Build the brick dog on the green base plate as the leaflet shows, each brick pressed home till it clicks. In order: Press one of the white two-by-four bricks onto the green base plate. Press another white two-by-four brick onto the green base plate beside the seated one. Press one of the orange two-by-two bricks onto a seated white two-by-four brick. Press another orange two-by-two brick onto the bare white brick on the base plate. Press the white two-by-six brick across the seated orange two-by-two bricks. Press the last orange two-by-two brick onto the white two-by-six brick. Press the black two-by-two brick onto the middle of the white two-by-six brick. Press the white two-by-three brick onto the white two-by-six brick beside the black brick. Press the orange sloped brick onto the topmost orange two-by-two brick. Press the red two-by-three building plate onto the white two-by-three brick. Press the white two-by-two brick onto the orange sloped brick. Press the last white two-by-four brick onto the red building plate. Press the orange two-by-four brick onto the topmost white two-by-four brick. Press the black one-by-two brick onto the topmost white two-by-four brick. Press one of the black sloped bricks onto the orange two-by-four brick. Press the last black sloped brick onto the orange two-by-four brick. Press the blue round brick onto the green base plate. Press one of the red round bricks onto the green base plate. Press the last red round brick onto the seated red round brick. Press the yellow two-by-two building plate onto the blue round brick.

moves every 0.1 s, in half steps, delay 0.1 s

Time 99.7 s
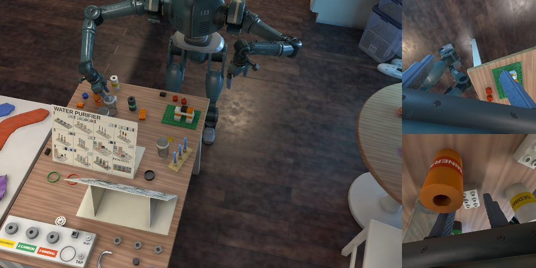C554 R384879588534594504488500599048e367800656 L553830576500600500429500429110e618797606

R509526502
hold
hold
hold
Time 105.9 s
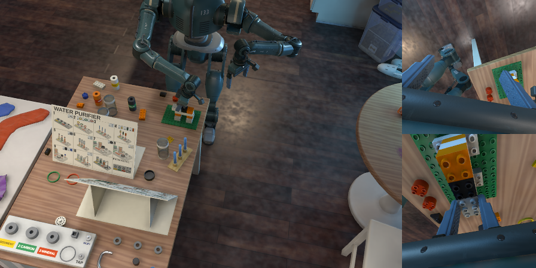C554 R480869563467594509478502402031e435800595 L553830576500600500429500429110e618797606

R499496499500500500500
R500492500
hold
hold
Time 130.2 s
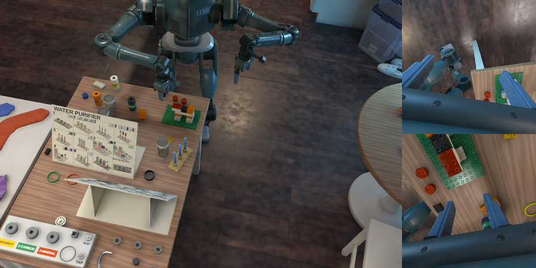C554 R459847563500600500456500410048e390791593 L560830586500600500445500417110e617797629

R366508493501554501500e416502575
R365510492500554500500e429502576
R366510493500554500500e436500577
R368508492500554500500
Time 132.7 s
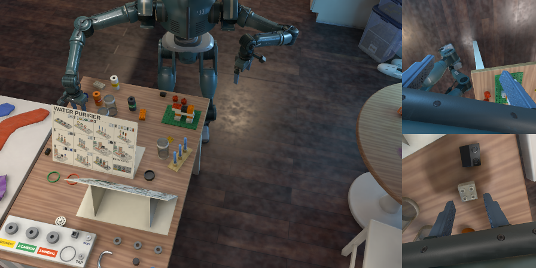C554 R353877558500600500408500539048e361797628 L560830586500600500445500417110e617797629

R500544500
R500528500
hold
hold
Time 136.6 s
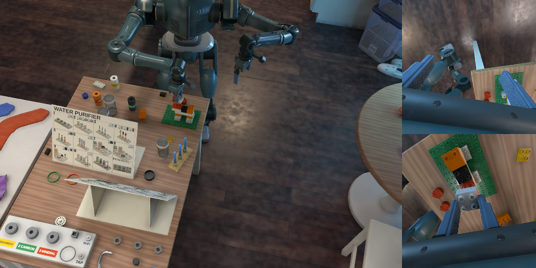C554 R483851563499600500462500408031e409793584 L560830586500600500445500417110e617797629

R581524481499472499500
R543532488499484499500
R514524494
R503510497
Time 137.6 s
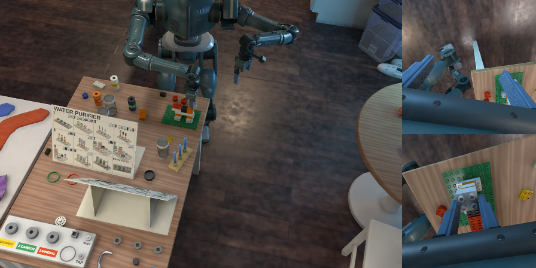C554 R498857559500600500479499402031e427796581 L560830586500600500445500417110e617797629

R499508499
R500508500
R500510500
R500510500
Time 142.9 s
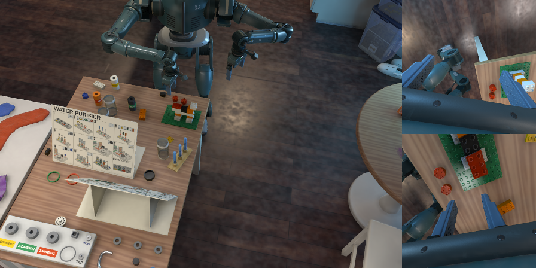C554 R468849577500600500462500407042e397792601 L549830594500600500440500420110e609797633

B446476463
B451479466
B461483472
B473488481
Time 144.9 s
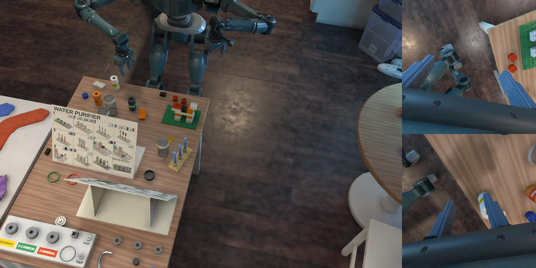C554 R404855612500600500452500412048e353795666 L525830616500600500429500429110e590797647

R367532502500498500500
R375548501
R394562502499498501500e484508536
R435570501
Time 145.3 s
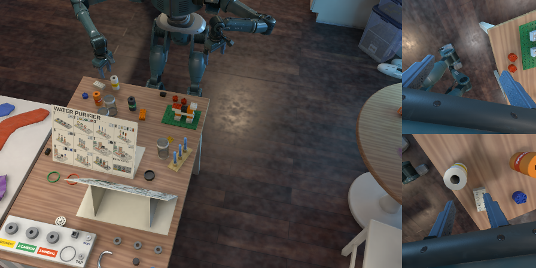C554 R376863613501600500453500412048e345796679 L525830616500600500429500429110e590797647

R473564500
R497540500
R503514500
hold
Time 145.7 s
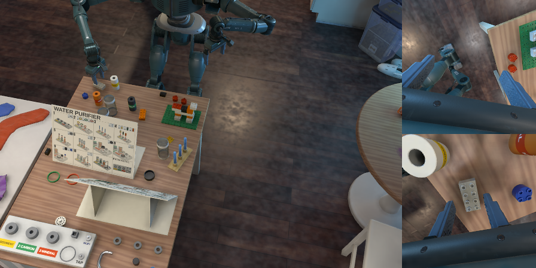C554 R368875613500600500453500411048e344799681 L525830616500600500429500429110e590797647

hold
R500500500
hold
R499500499
hold
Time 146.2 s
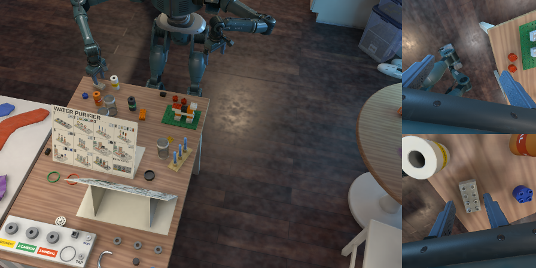C554 R368876613500600500453500412048e344800681 L525830616500600500429500429110e590797647

R501500499
hold
hold
hold
R499518499
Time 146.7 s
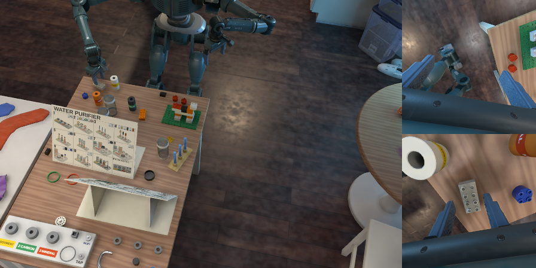C554 R368876613500600500453500412048e345800681 L525830616500600500429500429110e590797647

R499536499501498501500
R497548500
R499544499
R500528500
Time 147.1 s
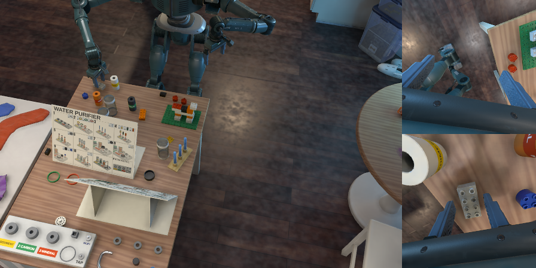C554 R368882613499600500454500411048e346802679 L525830616500600500429500429110e590797647

hold
R500502500
hold
hold
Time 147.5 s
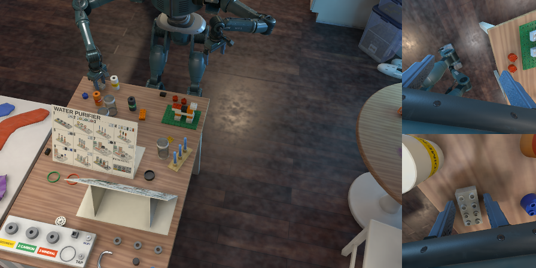C554 R368885613499600500454500411048e346804679 L525830616500600500429500429110e590797647

hold
R500498500500500500460
R500498500500500500460
R500500500500500500460
R500500500500500500464
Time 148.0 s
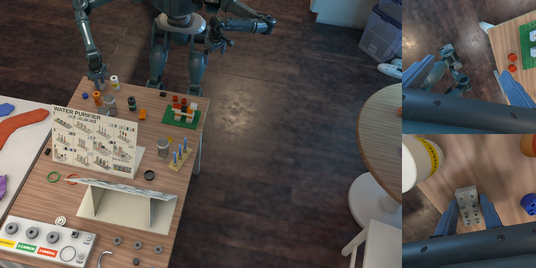C554 R368885613499600500454500411032e346803679 L525830616500600500429500429110e590797647

hold
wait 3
R500478500
R503450500
R512416492500498500500
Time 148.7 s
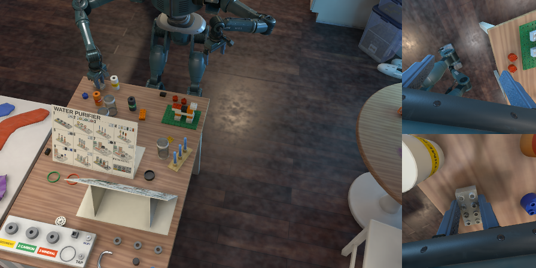C554 R368884613499600500454500411031e346803679 L525830616500600500429500429110e590797647

R525398484501494499500
R548396468501486499500
R570406452500480500500
R583420443500476500500e540472428
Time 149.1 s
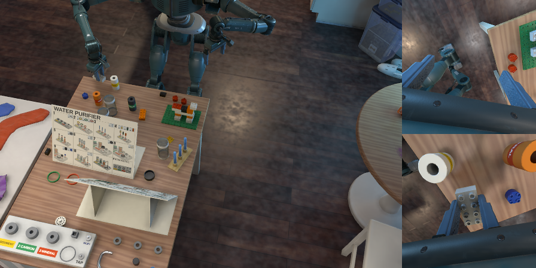C554 R371867610500600500457500410031e346797677 L525830616500600500429500429110e590797647

R590428438500476500500e548468425
R592436440500474500500
R589442440500476500500
R574454451500480500500
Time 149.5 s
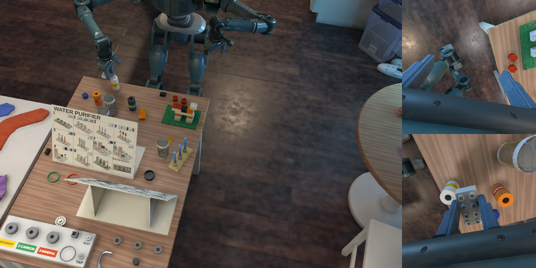C554 R389851598500600500473500404031e356791662 L525830616500600500429500429110e590797647

R553468464499486499500
R527482481499492499500
hold
R500500500
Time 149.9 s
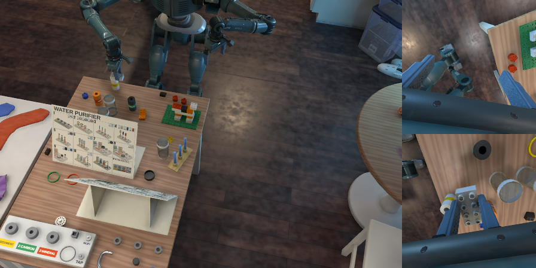C554 R403841589501600500486500401031e365788653 L525830616500600500429500429110e590797647

hold
hold
B501498505
B501494513
B501488523
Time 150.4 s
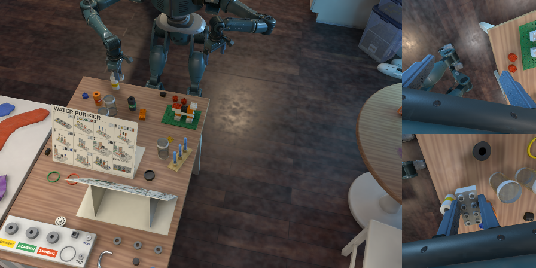C554 R403841589501600500486500401031e365788652 L525830616500600500429500429110e590797647

B500483532
B501478540
B502474548
B502471555
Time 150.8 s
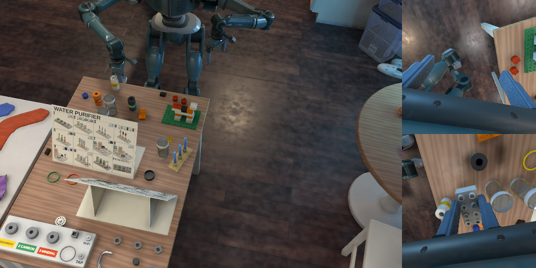C554 R408841584501600500495500400031e364788644 L527830622500600500436500423110e589797658

B502468562
B503466566
B504464569
B504462572
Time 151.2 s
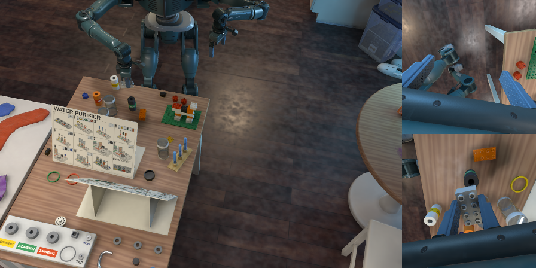C554 R419841575500600500513500401031e365788627 L529830634500600500450500413110e584797680

B503462573
B503462573
B503463572
B503464569
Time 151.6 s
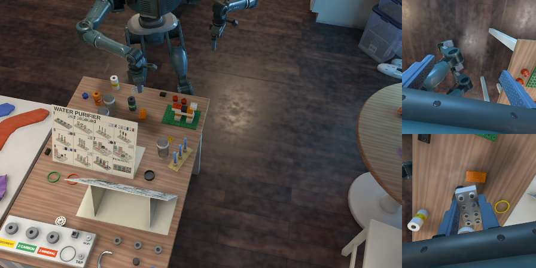C554 R433841568500600501533500406031e370788607 L529830648500600500470500405110e573797705

B503466565
B503468560
B502472554
B502476546
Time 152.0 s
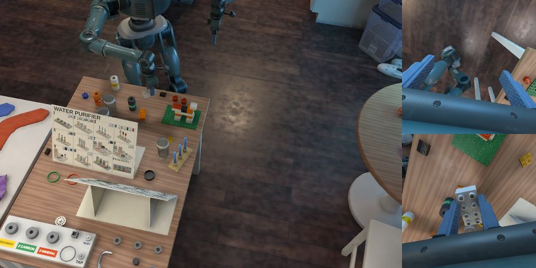C554 R447841563500600501551500414031e378788590 L526830661500600500488500401110e558797725

B501480538
B501484530
B500489521
B500494511
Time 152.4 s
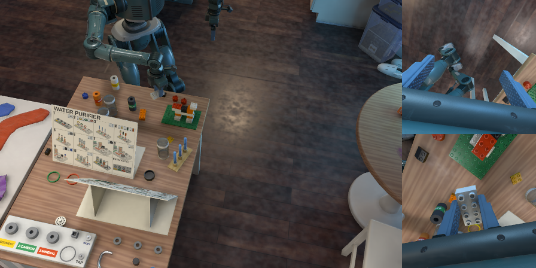C554 R456842562500600501561500421031e384788580 L523830668500600500500500400110e547797736

hold
B500500501
B500499503
B500497505
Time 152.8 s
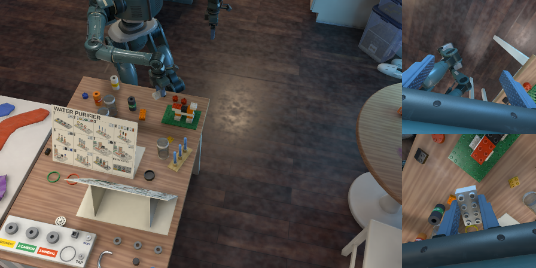C554 R458842562500600501562500422031e385788579 L522830670500600500502500400110e545797738

B500496506
B500496508
B500495509
B500495511
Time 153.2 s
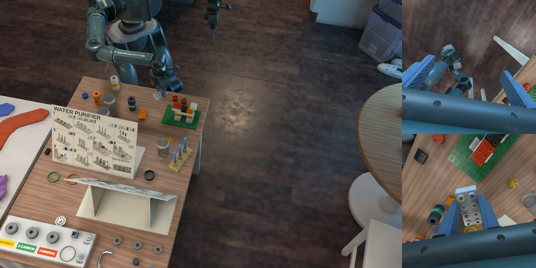C554 R459842562500600501564500423031e386788578 L522830671500600500504500400110e543797739

B501494512
B501493513
B500492514
B500492515
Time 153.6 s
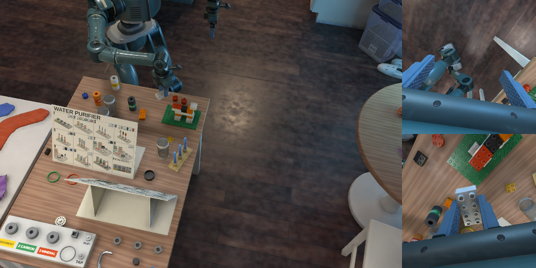C554 R462841562500600501566500425031e389788575 L521830673500600500507500400110e540797742

B500492516
B500492516
B500491517
B501490518
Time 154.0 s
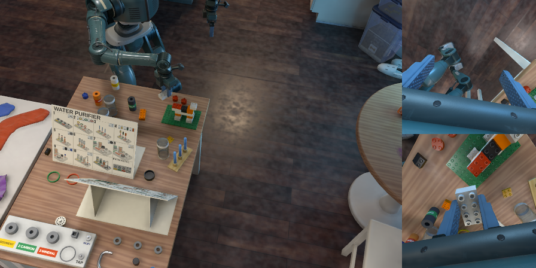C554 R466842562500600501570500428031e391788572 L519830676500600500512500401110e535797746

B501490518
B501491518
B500491518
B500490518
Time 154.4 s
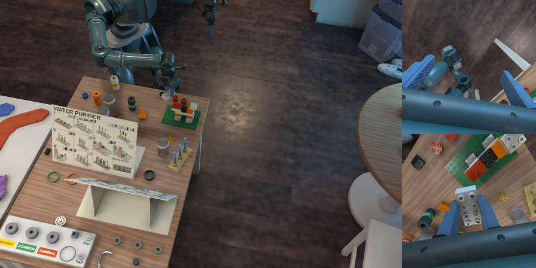C554 R470842562500600501573500432031e395788568 L517830678500600500517500401110e530797749

B500490518
B500491518
B500491517
B501491516
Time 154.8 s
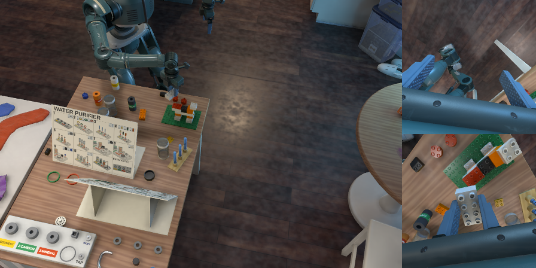C554 R474842563500600501577500436031e399788565 L515830681500600500522500403110e524797753

B501492516
B500493515
B500493514
B500493513
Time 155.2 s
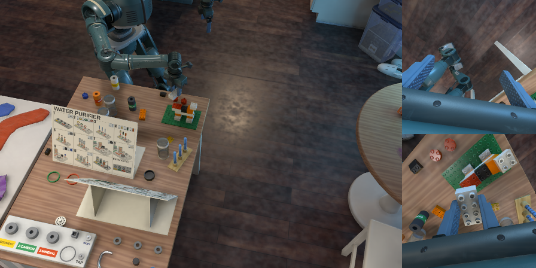C554 R477842564500600501580500440031e403788562 L513830684500600500527500404110e518797756

B500494512
B500495510
B500495508
B501496507
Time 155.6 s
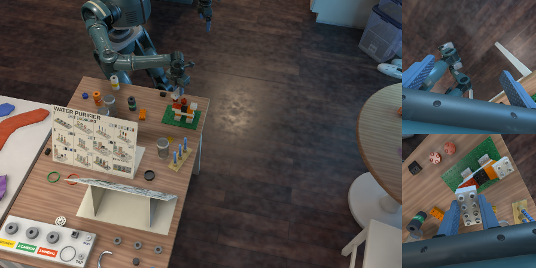C554 R480842565500600501582500442031e405788560 L511830686500600500530500405110e514797758

B500497506
B500498505
hold
hold
